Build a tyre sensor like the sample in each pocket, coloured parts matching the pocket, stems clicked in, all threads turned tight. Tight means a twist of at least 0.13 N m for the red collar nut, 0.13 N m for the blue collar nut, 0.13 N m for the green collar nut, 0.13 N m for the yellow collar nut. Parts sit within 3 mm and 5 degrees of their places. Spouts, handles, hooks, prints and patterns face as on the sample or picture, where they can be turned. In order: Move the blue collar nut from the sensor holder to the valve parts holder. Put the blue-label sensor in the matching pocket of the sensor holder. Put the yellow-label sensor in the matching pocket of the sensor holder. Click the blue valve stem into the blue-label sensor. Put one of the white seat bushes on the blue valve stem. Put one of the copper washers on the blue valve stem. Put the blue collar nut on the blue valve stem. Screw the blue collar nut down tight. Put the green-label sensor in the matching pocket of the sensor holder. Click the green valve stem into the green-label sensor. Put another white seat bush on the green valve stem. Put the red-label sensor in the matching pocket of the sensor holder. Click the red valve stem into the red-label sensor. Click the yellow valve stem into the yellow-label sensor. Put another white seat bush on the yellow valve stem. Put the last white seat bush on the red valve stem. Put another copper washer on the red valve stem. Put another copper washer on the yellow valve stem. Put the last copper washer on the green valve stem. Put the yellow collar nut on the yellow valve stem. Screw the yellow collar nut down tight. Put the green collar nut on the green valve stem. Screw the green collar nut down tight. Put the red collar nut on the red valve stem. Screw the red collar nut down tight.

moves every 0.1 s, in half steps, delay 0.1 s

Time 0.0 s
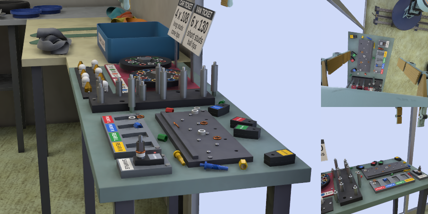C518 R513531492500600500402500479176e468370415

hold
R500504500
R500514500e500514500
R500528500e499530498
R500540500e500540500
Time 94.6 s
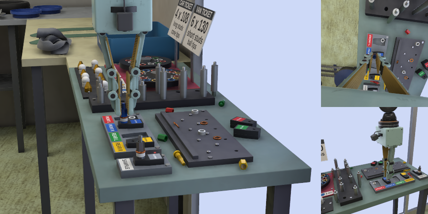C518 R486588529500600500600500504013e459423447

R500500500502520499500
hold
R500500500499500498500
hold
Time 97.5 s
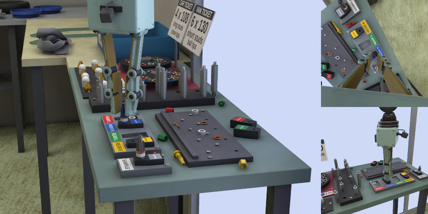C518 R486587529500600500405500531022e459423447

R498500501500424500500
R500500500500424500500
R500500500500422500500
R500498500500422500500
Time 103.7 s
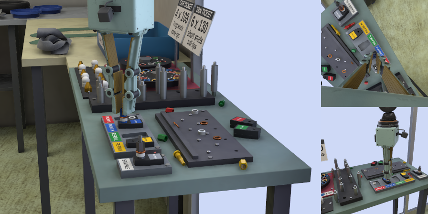C518 R486587529500600500415500553014e459423447

R502502499500534500500
R500502500500552500500
R500502500502570499500
R500502500502578499500
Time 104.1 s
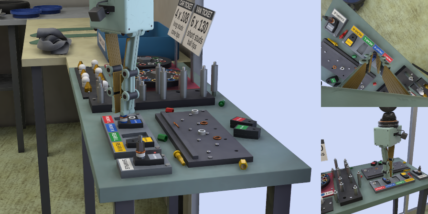C518 R485587529500600500441500580014e459422447

R502502499500580500500
R502502499498580501500
R500500500500578500500
R502500499500580500500
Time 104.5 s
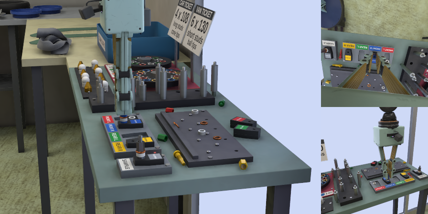C518 R485587529500600500496500600014e459422447

R502502499500578500500
R502502499500558500500
R500502500500538500500
R500500500500530500500
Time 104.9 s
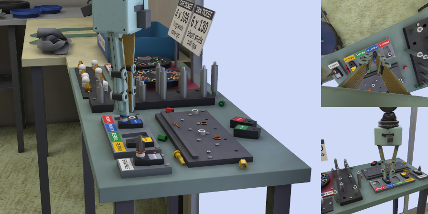C518 R486587529500600500538500592014e459422447

R500500500500528500500
R500500500500528500500
R500500500500526500500
R500500500500516500500
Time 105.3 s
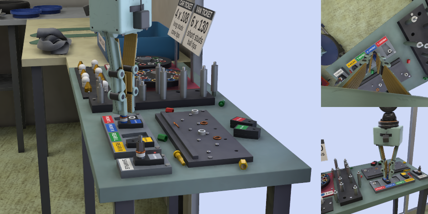C518 R486587529500600500555500584013e459422447

hold
hold
R500500500500500500511
hold
hold
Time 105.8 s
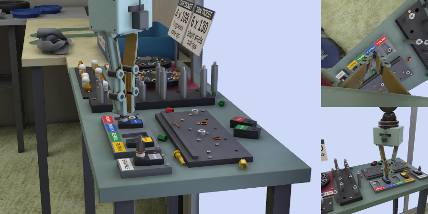C518 R486587529500600500558500581015e459422447

hold
hold
R500494500
R500484500
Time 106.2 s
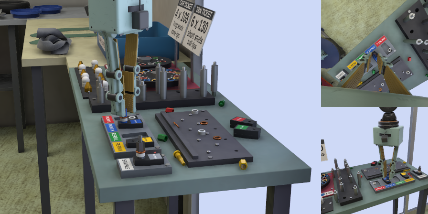C518 R486587529500600500558500581024e459422447

R504472499500496500500
R510466499500492500500
R526466496500482500500
R544472496500468500500
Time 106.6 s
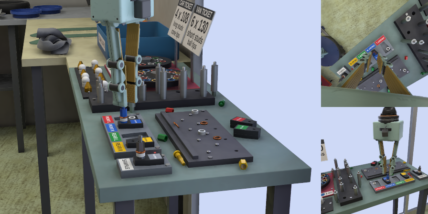C518 R488580529501600500552499585024e459419443

R565482496498452501500
R580494494498440501540
R588506492500434500540
R588510492502434499540
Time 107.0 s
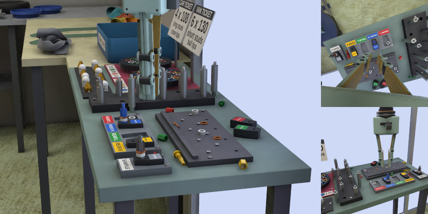C518 R503578528499600500518500598029e466420442

R590514494500434497531
R590516494500434497500
R588522492500434497500
R588522492500434497500
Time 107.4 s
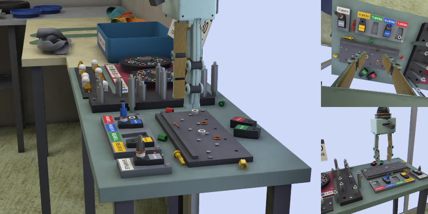C518 R525582526499600500461500592067e480427443

R588524492502434496500
R590526494502432496500
R590524494502432496500
R575524495500444497500
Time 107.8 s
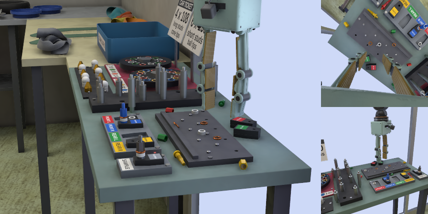C518 R542586525499600500424499565067e489432443

R556518494500460497500
R533512498502476496500
R514508498502488496500
R503504500
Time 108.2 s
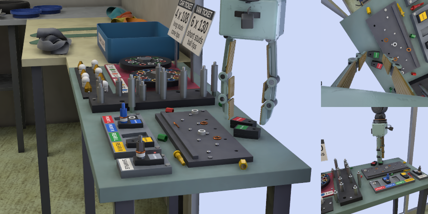C518 R553590524499600500409499541067e498438444

hold
hold
R498500501500500500500
hold
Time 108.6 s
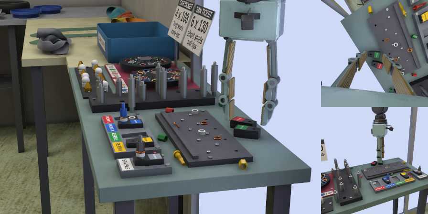C518 R553590524500600500409500541067e497438444

R500500500
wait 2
R500504500
R502506499
R502512499
R502516499
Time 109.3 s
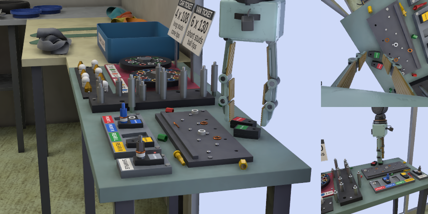C518 R553591524500600500409500541067e498439445

R502518499
R502516499
R500512500
R500508500
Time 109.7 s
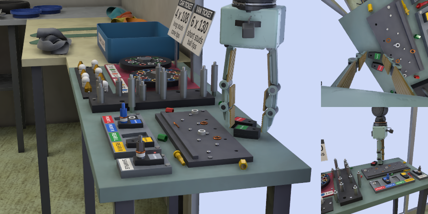C518 R554595523500600500409500541067e499441446

R500504500
R500502500500500500482
hold
hold
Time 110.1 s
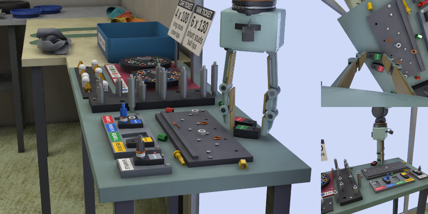C518 R554596523500600500409500541066e499441446

hold
hold
hold
hold
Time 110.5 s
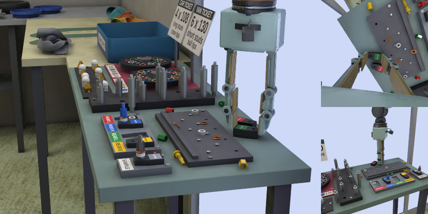C518 R554596523500600500409500541053e499441446

hold
R497492500500502500500
R492482499500508500500
R482470497500522500500
R469462495500536500500
R452460494498552501500
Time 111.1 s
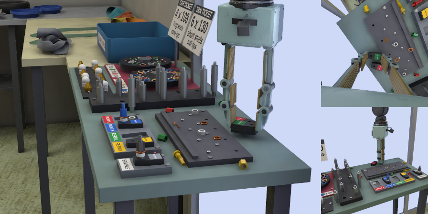C518 R552592523500600501413500549053e497438444

R441464493498566501500
R438478493498572501500
R438488493498574501500
R440498491498574504500
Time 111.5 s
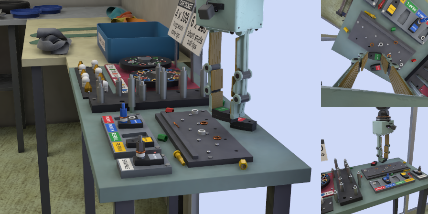C518 R540585522501600501445500584053e488430441

R438498490498572504500
R437500491500572503500
R437500491498574501500
R438498493498572501500
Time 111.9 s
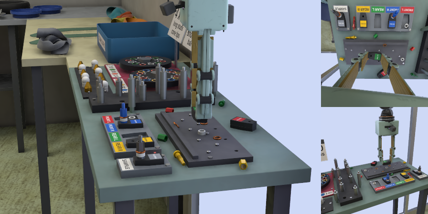C518 R524585519501600500506499600053e478424440

R441500493500570503500
R440502491500570503500
R440500491500570503500
R441500493500570503500
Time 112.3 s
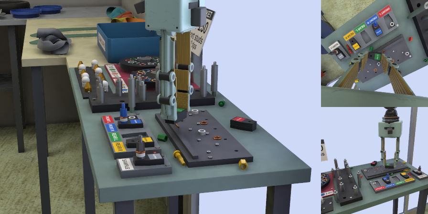C518 R512585518501600500552499586053e473421439

R440508491500570503500
R441514493498570501500
R448520495498560501500
R458522494500548503500
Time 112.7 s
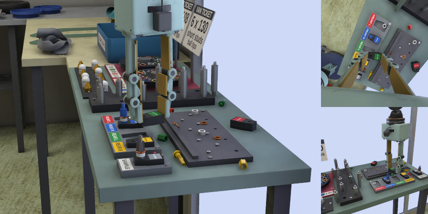C518 R498587516501600500591499541053e465418440

R473520497500532503500
R487512498501516502500
R496506498
R499502498
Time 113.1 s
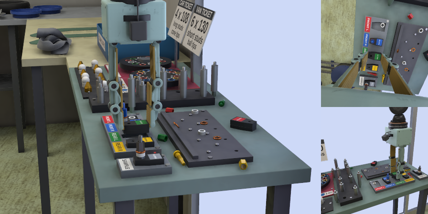C518 R492591515500600500598500521053e463419441

hold
hold
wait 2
R500506500
R500510500
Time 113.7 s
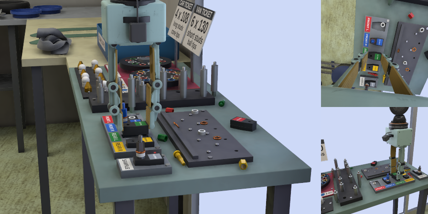C518 R492591515500600500598500522053e464419441

R500512500
R500510500500502500500
R500512500
R500514500
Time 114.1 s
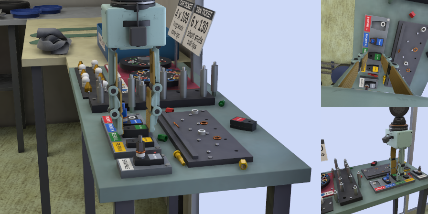C518 R492593515500600500598500521053e464420442

hold
R500500500500500500512
R501496502
hold
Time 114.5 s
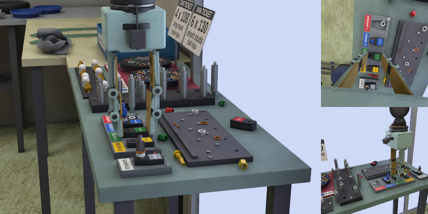C518 R492594515500600500598500521053e464420442

hold
hold
hold
R501494502500496500500
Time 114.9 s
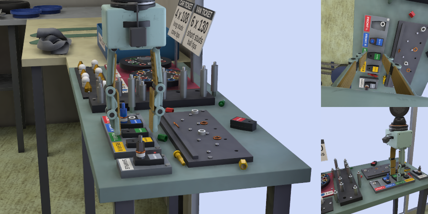C518 R493593515500600501598500521065e464420442

R505486506500492500500
R516478518500478500500
R526476530500462500500
R539480543500444500500
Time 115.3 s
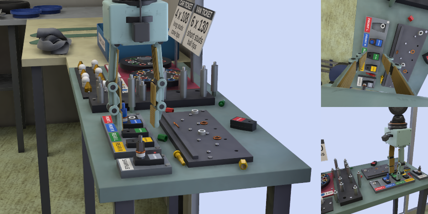C518 R495589518500600501594500533065e465420441

R547486552500430500460
R550494557500426500460
R551498559502426499460
R551502559502426499463
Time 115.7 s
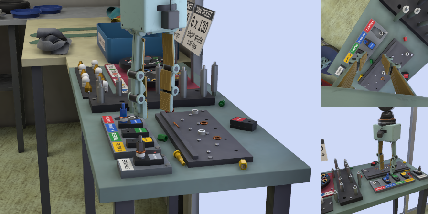C518 R505586529499600500565501576049e471427447

R551500559503426497500
R551500559503424497500
R551502556503424497500
R551504556503426497500
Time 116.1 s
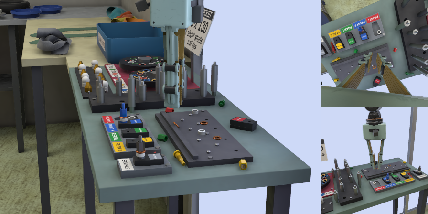C518 R516586542499600499512501599019e477437455

R550502557503426497500
R551500559503426497500
R553502558503424497500
R554504559503422500500
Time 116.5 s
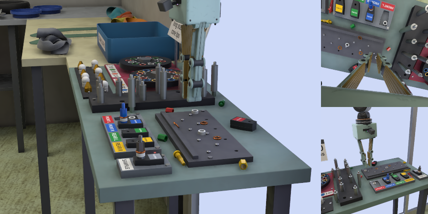C518 R528586555500600499455501590019e484449462

R554510562503422500500
R554516562504422499500
R546520556503430497500
R538524544503444497500
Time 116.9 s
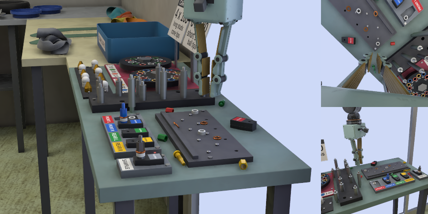C518 R539588568499600499413500549019e491467471

R526524530503464497500
R516518515504482499500
R504510507504492499500
R501504502503498497500
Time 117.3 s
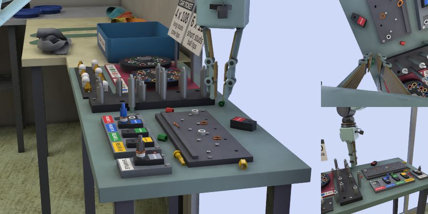C518 R544593574499600499403499526019e493475474

hold
hold
hold
hold
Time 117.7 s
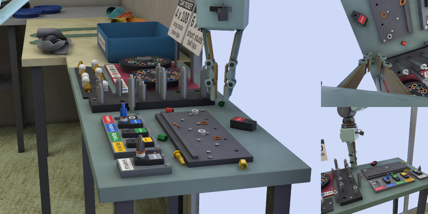C518 R544593574500600500403500526019e493473473

R500500500
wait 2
R500504500
R501508502
R501514502
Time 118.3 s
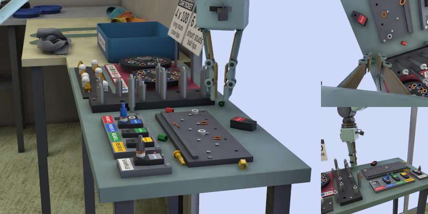C518 R544593574500600500403500526019e493474474

R503518500500498500500
R502518499
R500518500
R498514501
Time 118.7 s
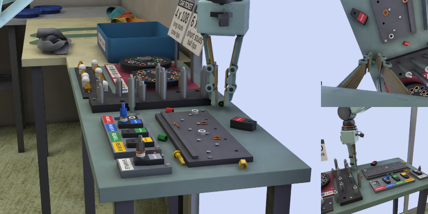C518 R545597574500600500403500525019e493475474

R500510500
hold
R500502500
hold
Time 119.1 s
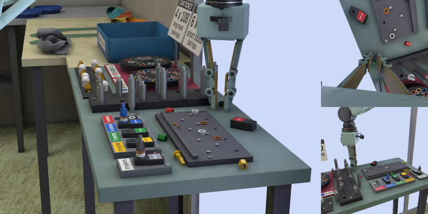C518 R545599574500600500403500525019e494476475

R500500500500500500481
hold
R500500500
hold
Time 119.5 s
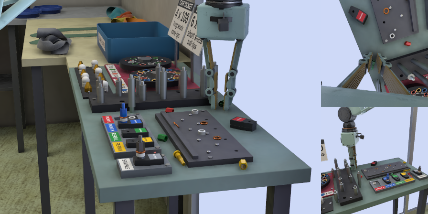C518 R545599574500600500403500525015e494476475

hold
hold
hold
hold
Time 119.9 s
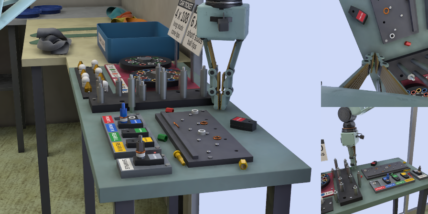C518 R545599574500600500403500525003e494476475

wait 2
R500492500
R500482500
R500466500
R500454500
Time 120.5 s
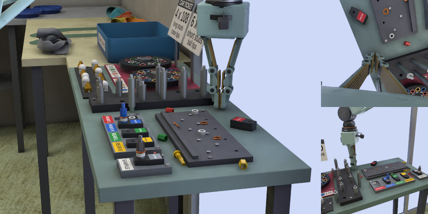C518 R545596574500600500403500525003e493474474

R499438498
R500432500
R500428500
R499428498
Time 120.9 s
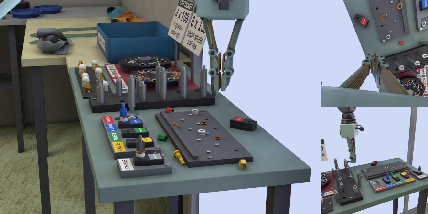C518 R545582574500600501403500525003e492469471

R491434492498498501500
R481444487498494501500
R469456479500490500500
R460470469500484500500
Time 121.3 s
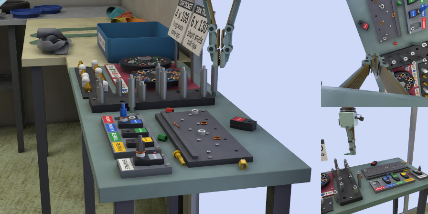C518 R542569572500600500402500522003e488459467

R457488466500482500500
R461506467498480501500
R474526473497478500500
R492544478498478501500
